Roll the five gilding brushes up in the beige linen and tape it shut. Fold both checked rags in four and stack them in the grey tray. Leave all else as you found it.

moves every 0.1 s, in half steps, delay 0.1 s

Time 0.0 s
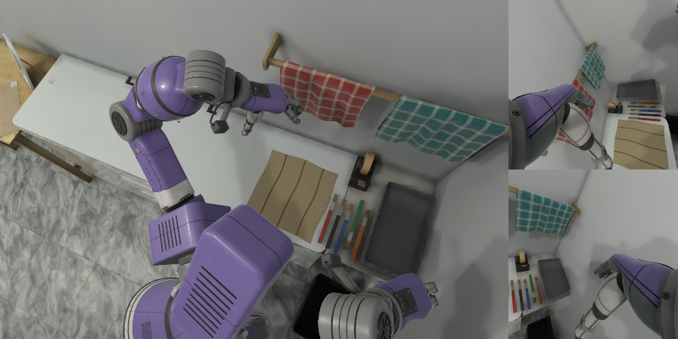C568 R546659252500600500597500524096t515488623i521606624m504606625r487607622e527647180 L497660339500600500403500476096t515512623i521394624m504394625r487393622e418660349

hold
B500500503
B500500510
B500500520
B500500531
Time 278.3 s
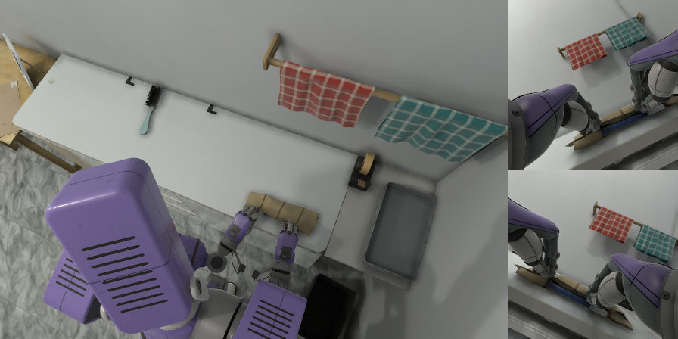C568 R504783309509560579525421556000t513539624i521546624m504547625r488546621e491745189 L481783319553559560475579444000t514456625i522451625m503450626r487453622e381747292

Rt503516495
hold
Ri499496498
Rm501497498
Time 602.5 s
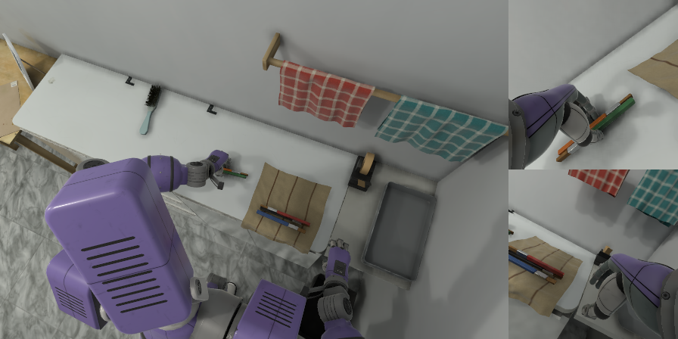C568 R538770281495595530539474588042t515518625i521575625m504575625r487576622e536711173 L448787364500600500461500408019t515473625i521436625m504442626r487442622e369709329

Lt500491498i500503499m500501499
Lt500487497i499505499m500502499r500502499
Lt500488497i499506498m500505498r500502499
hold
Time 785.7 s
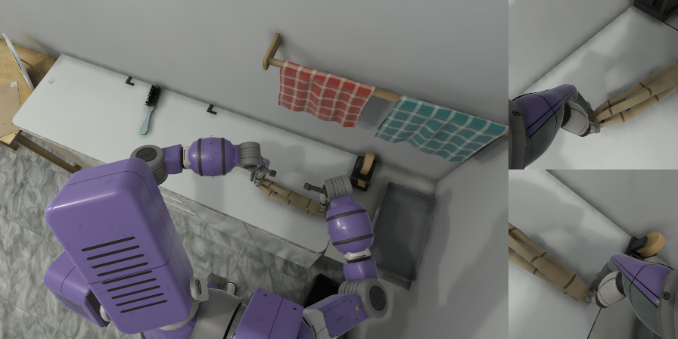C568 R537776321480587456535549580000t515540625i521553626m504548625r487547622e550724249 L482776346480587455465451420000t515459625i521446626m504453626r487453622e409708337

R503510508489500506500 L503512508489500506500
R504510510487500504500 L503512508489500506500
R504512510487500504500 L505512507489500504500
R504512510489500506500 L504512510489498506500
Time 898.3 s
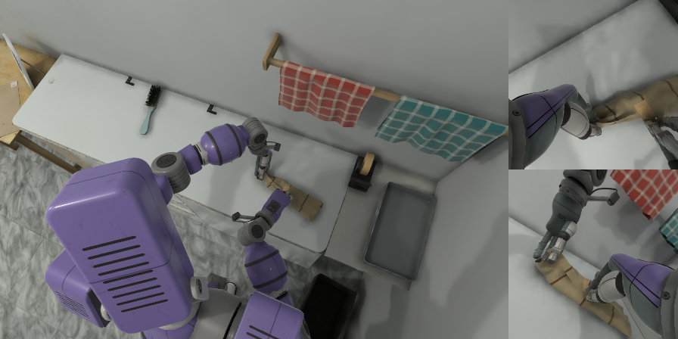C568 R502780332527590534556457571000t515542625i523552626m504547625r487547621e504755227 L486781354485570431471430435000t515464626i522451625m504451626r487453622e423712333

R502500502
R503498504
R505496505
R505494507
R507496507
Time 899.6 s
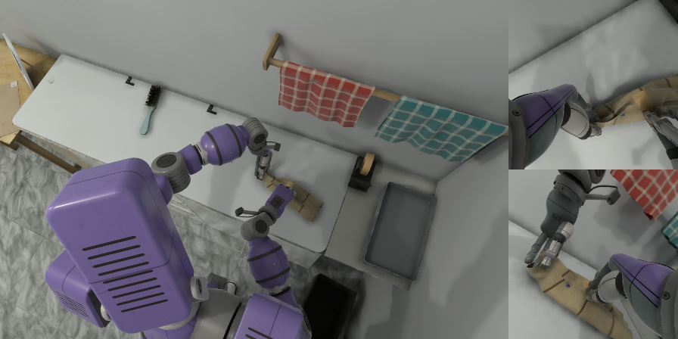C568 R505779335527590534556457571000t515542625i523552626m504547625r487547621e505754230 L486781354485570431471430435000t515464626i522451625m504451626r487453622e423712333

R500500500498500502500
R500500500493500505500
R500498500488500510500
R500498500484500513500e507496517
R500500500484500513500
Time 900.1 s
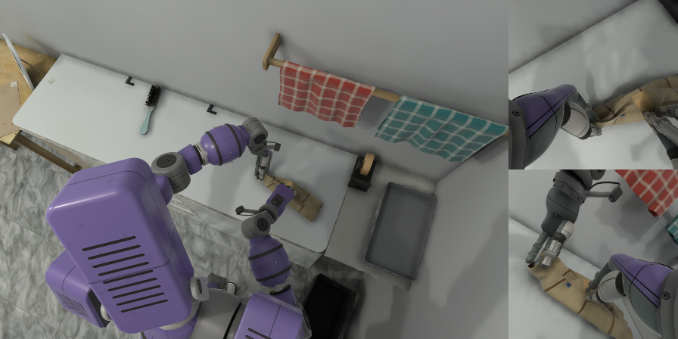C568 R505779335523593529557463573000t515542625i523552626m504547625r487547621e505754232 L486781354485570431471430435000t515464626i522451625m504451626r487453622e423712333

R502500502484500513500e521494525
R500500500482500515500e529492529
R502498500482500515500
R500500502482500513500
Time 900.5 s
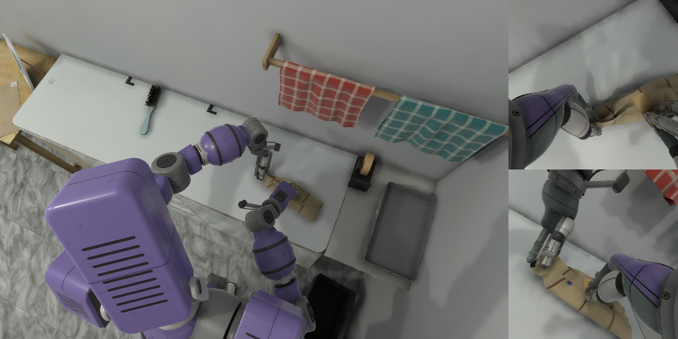C568 R505779334513598517560479577000t515543625i523552626m504547625r487547621e509753237 L486781354485570431471430435000t515464626i522451625m504451626r487453622e423712333

R500500502482500513500
R500500500484500513500e506494525
R500500500484500513500e519490525
R502500502486500511500
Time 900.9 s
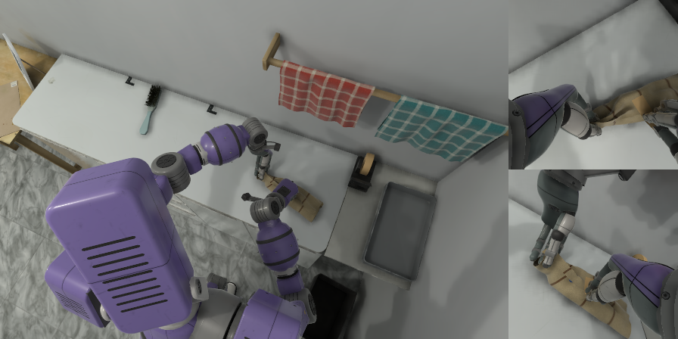C568 R504779334502600503562497579000t515543625i523552626m504546625r487547621e511751244 L486781354485570431471430435000t515464626i522451625m504451626r487453622e423712333

R502500502491500508500e517490517
R500500500495500505500
hold
hold
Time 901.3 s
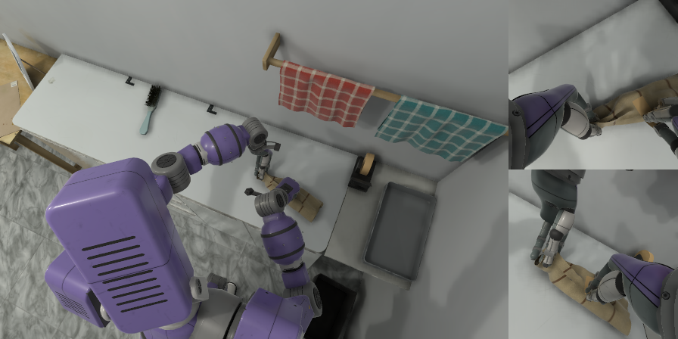C568 R504779334497600496562505579000t515543625i523552626m504546625r487547621e513750247 L486781354485570431471430435000t515464626i522451625m504451626r487453622e423712333

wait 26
R500504498
R497506496
R497508496
R498506498
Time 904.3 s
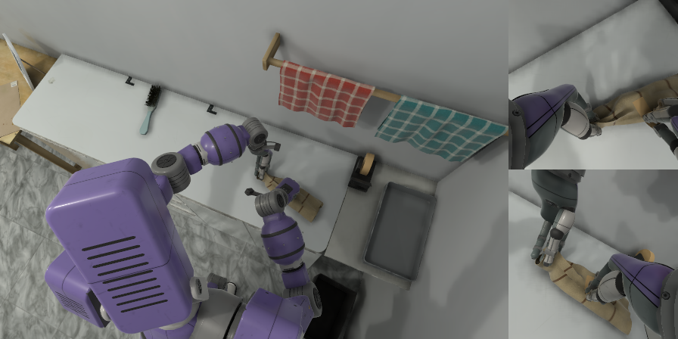C568 R504780334497600496562505579000t515543625i523552626m504546625r487547621e513750246 L486781354485570431471430435000t515464626i522451625m504451626r487453622e423712333

R500506498
R500506500
R500506500
R500506500
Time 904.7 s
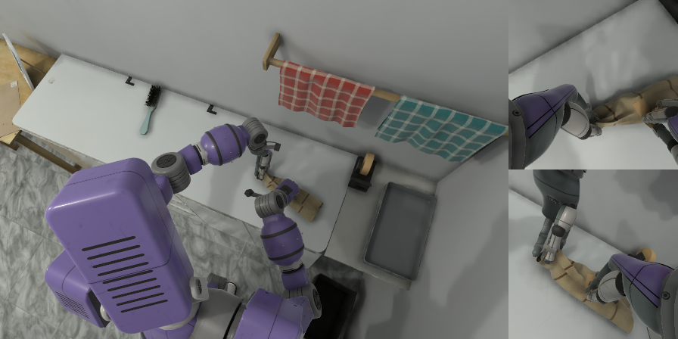C568 R504781333497600496562505579000t515543625i523552626m504546625r487547621e513750246 L486781354485570431471430435000t515464626i522451625m504451626r487453622e423712333

R500508500
hold
R500500500
hold
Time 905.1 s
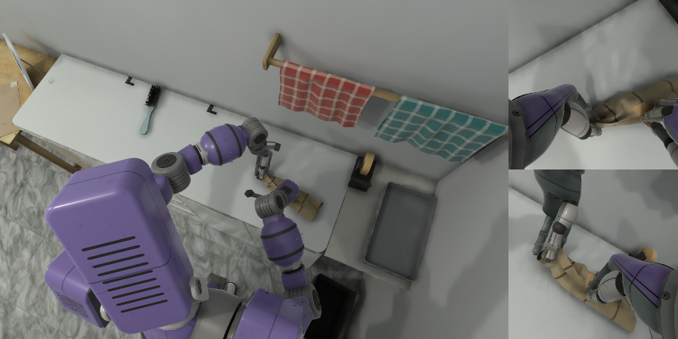C568 R504782333497600496562505579000t515543625i523552626m504546625r487547621e513750245 L486781354485570431471430435000t515464626i522451625m504451626r487453622e423712333

hold
hold
hold
hold
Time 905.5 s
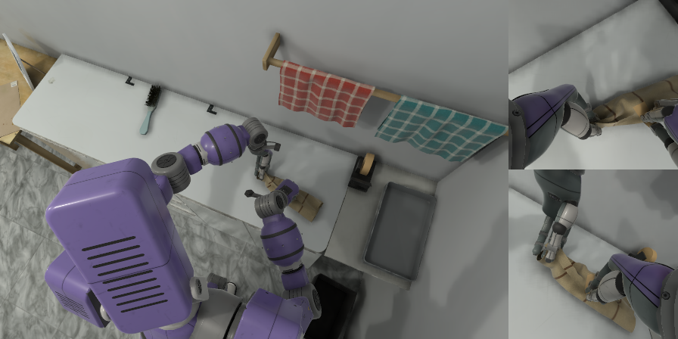C568 R504782333497600496562505579000t515543625i523552626m504546625r487547621e513750245 L486781354485570431471430435000t515464626i522451625m504451626r487453622e423712333

hold
R500502500
R500504500
R500506500
R500506500
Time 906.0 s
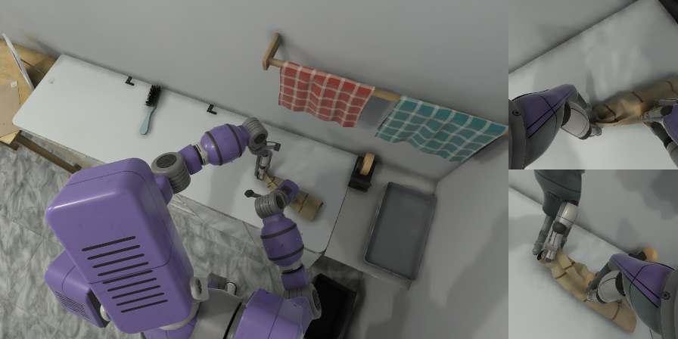C568 R504783333497600496562505579000t515543625i523552626m504546625r487547621e513750245 L486781354485570431471430435000t515464626i522451625m504451626r487453622e423712333

R500506500
R500506500
R500506500
R500506500
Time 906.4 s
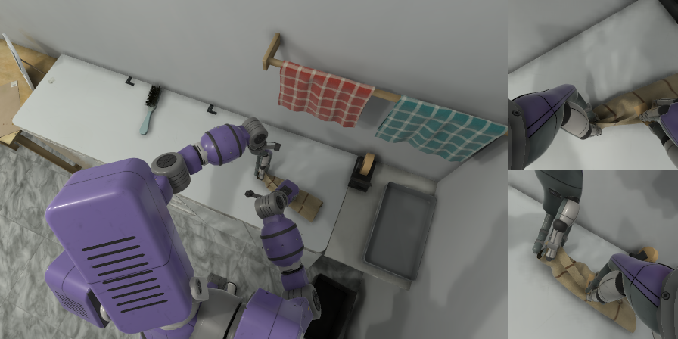C568 R504784333497600496562505579000t515543625i523552626m504546625r487547621e513750245 L486781354485570431471430435000t515464626i522451625m504451626r487453622e423712333

R500500500
hold
hold
hold
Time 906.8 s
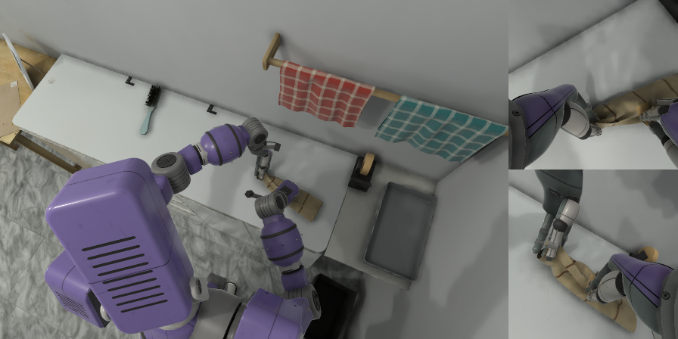C568 R504784333497600496562505579000t515543625i523552626m504546625r487547621e513750245 L486781354485570431471430435000t515464626i522451625m504451626r487453622e423712333

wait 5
R500502500
hold
hold
R500504500
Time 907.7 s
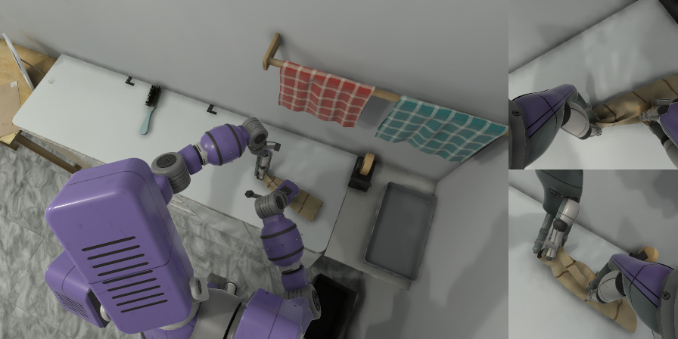C568 R504784333497600496562505579000t515543625i523552626m504546625r487547621e513750245 L486781354485570431471430435000t515464626i522451625m504451626r487453622e423712333

hold
R500502500
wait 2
Rt500498500
Rt501498500
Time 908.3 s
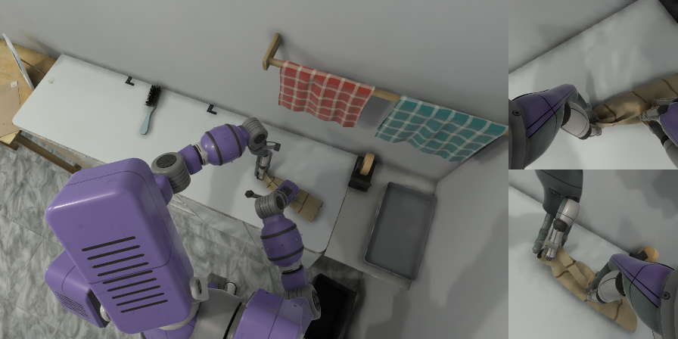C568 R504784333497600496562505579000t515543625i523552626m504546625r487547621e513750245 L486781354485570431471430435000t515464626i522451625m504451626r487453622e423712333

hold
Rt500498500
Rt500497499
Rt500497500
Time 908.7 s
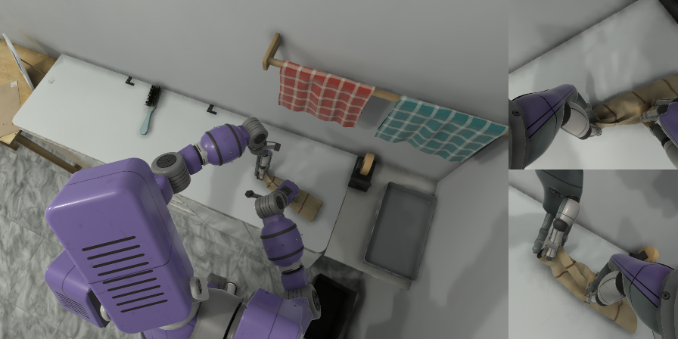C568 R504784333497600496562505579000t515539626i522549625m504545624r487547621e513751245 L486781354485570431471430435000t515464626i522451625m504451626r487453622e423712333

R500500500t500495501i498492497
Rt499492501
hold
Rt500495500
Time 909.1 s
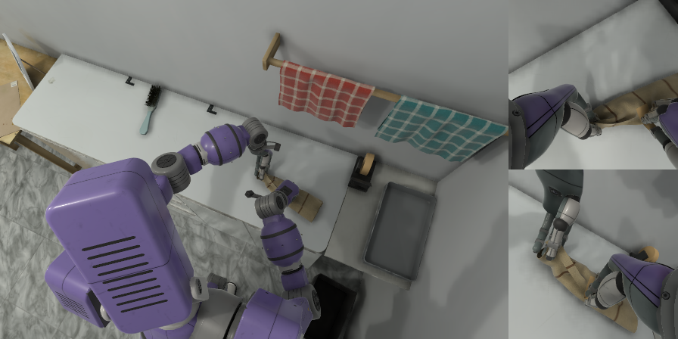C568 R504784333497600496562505579000t514531626i521544623m504543623r487547621e512751245 L486781354485570431471430435000t515464626i522451625m504451626r487453622e423712333

Rt499493500
Rt499493500
Rt499492500
Rt499492500
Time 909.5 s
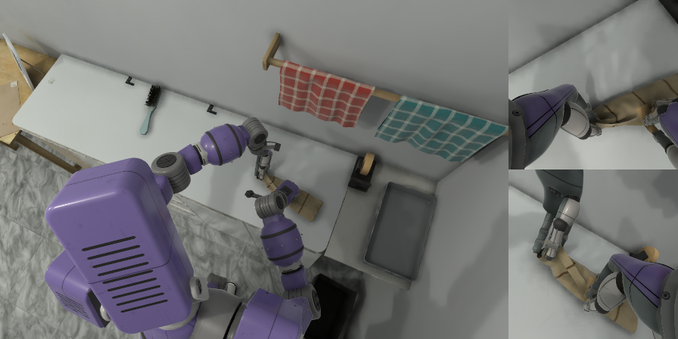C568 R504784333497600496562505579002t513525626i520542623m504542622r487547621e512750245 L486781354485570431471430435000t515464626i522451625m504451626r487453622e423712333

Rt499491500
Rt499491500
Rt499492500
Rt499493499
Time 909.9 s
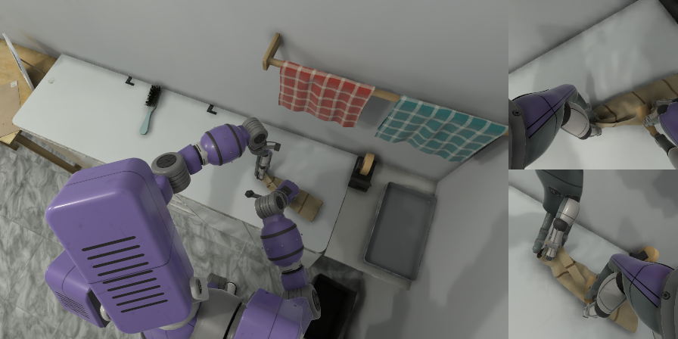C568 R504784333497600496562505579013t511514626i520541622m504543623r487547621e512750245 L486781354485570431471430435000t515464626i522451625m504451626r487453622e423712333

Rt499494499
Rt499494499
Rt499494499
hold
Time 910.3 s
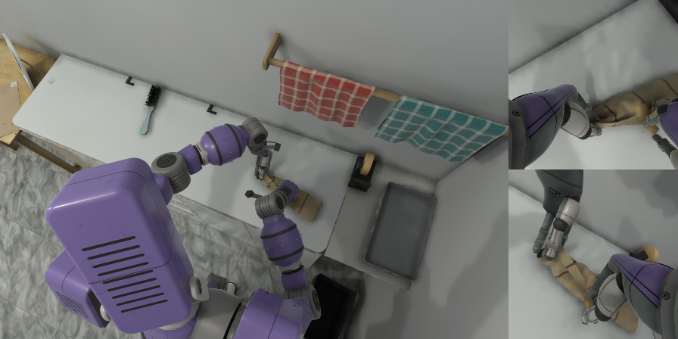C568 R504784333497600496562505579020t510506625i520540622m504543623r487547621e512750245 L486781354485570431471430435000t515464626i522451625m504451626r487453622e423712333

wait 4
Rt500501500
hold
hold
hold
R500502500
R500504500
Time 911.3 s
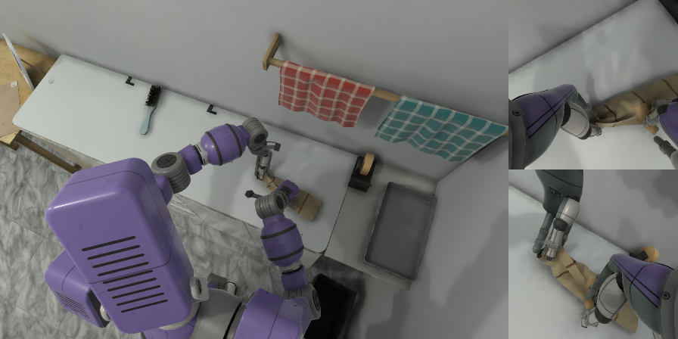C568 R504784333497600496562505579023t510504625i520540622m504543623r487547621e512751245 L486781354485570431471430435000t515464626i522451625m504451626r487453622e423712333

R500506500
R502508502
R502508502
R500500500
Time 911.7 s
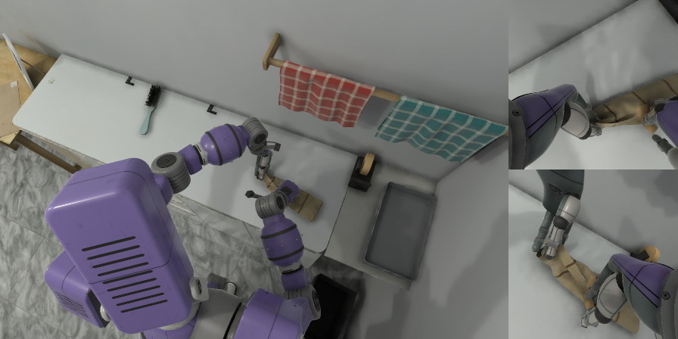C568 R504785334497600496562505579021t510504625i520539621m504542622r487547621e512751245 L486781354485570431471430435000t515464626i522451625m504451626r487453622e423712333

hold
Rm500501501
hold
hold
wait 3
